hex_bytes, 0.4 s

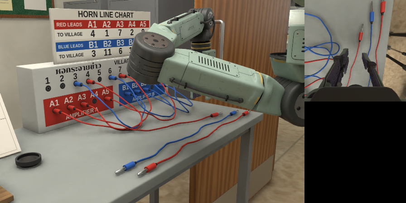R 168 232 1017, 6 100 3, 72 -2 -70, 38. Base. Camera 324, 0 25 97, 100 1 0

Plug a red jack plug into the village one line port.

93C8B399F81F7E397EAE4800800800
